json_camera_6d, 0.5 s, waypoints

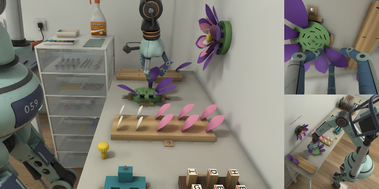R 40 -79 818, 5 79 61, 37 -58 72, 52, tips 0 -33 146, 30 17 147, -29 16 146. Base. Camera 365, 3 -90 -44
{"arm": {"position": [0.040, -0.079, 0.818], "rotation": [-0.929, -0.187, 0.319, 0.366, -0.585, 0.724], "gripper": 0.052, "thumb": [0.000, -0.033, 0.146], "index": [0.030, 0.017, 0.147], "middle": [-0.029, 0.016, 0.146]}, "base": [0.000, 0.000, 0.000]}

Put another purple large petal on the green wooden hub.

{"arm": {"position": [0.040, -0.069, 0.823], "rotation": [-0.929, -0.193, 0.315, 0.367, -0.583, 0.725], "gripper": 0.050, "thumb": [0.000, -0.033, 0.146], "index": [0.029, 0.017, 0.147], "middle": [-0.027, 0.016, 0.147]}, "base": [0.000, 0.000, 0.000]}
